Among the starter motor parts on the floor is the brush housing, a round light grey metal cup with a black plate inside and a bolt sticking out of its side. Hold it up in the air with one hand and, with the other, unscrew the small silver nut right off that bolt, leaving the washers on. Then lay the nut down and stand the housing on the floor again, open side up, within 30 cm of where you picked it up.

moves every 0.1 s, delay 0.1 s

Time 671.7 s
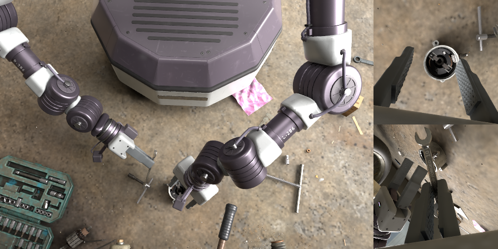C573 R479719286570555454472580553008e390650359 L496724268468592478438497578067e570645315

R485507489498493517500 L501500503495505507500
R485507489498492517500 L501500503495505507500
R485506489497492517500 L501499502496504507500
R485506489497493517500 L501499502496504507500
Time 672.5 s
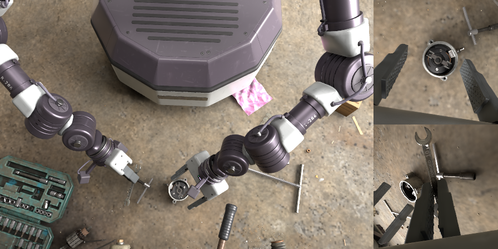C573 R466725277545581461428558537008e391642344 L497724271448581473450496586080e583648323

R484505488497492517500e508491480 L501499503496504506500
R483505488498492517500 L502499503496504506500
R483504488498493518500 L501498502496504506500
R483505488497493518500 L501499503496504506500
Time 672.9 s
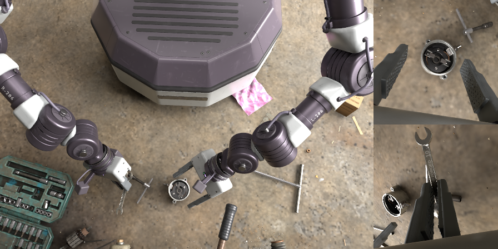C573 R459728272528588462412540526008e394638336 L498724272439574472455498590080e588650327

R484504488497493517500 L501499503496504505500
R483504488497493517500 L502499502496504504500
R484504488497493516500 L501499502497503504500
R484506489498493516500 L501500502498502504500
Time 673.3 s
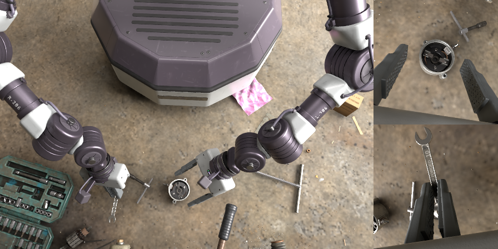C573 R452730267510591460403518516008e399637330 L498724272433569472461500592080e590650330

R488510490498494513500 L500499502498502503500
R491515493499496510500 L500498501498502502500
R495517496499498506500 L500499501499501502500
R498514499 L501499501499501502500
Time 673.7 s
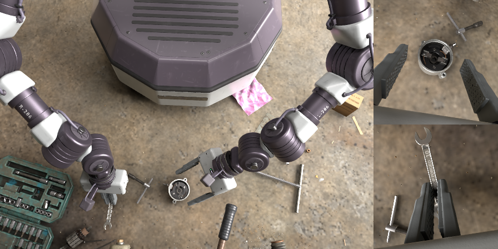C573 R447735263498591459400501508008e404637326 L498724273430565472463501593080e591651331

R500509501
L500499500
hold
hold
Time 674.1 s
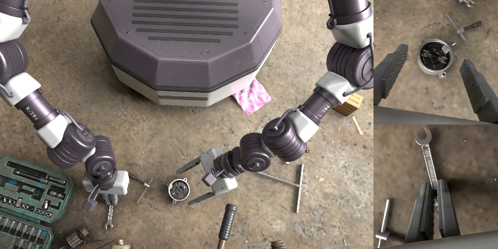C573 R447738263497591458400500508008e406639326 L498724273428564472464501593080e592651332

hold
hold
hold
R500498500
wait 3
R500500500
R500501500
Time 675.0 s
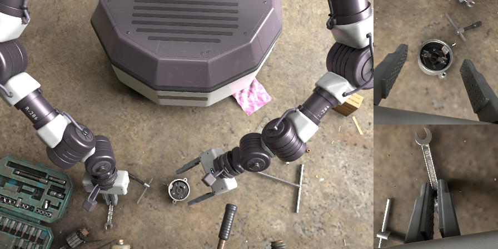C573 R447738263497591458400500508008e406639327 L498724273428564472464501593080e592651332

R500502500
R500503500
R500503500
R500504501
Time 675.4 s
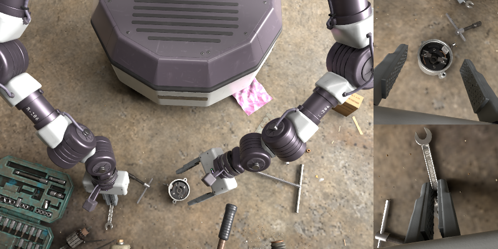C573 R447739263497591458400500508008e407639327 L498723273428564472464501593080e592651331

R500499500
hold
R500499500
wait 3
R500499500500500500516 L494507499500504500500
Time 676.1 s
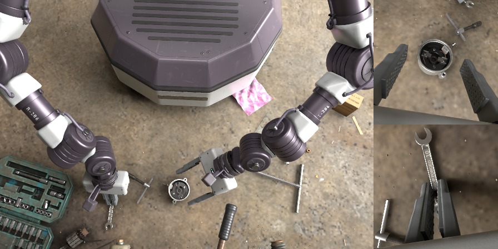C573 R447739263497591458400500508008e407639327 L498724273428564472464501593080e592651332

L488515498500507500500
L487518497501506500500
L490518498501504499500
L493515498
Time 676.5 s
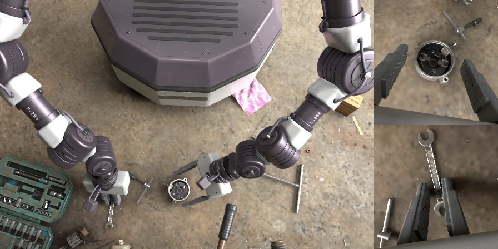C573 R448738263498591458400501508023e407639326 L495729273427564477470500596080e585652328

L495511499
L498506500
hold
hold
